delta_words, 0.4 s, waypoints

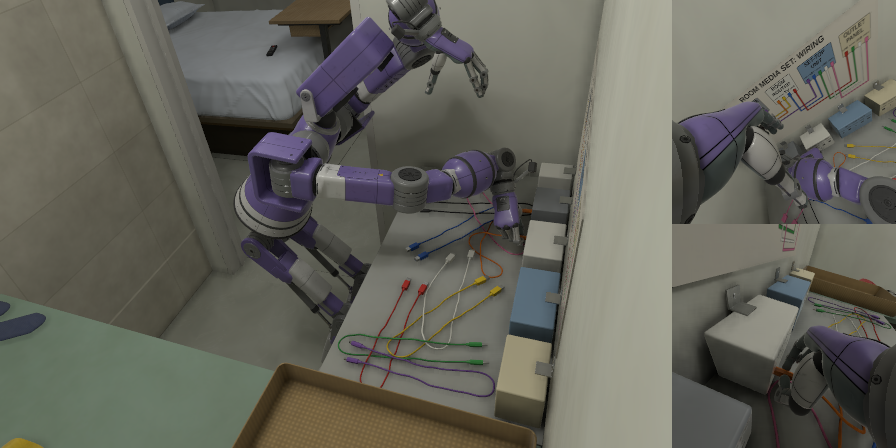R 362 975 1062, 33 94 -13, -37 0 -93, 2, tips 17 35 105, 19 58 108, 7 45 63, -10 43 56. L 194 533 1106, 0 100 0, -92 0 38, 96, tips 15 12 123, 21 -106 124, 4 -106 125, -13 -107 122. Base. Camera 1015, -9 62 78, 99 15 0

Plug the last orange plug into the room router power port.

R right 0 open 11t500493501i498507499m500499506r500498506 L right 0 B500500500
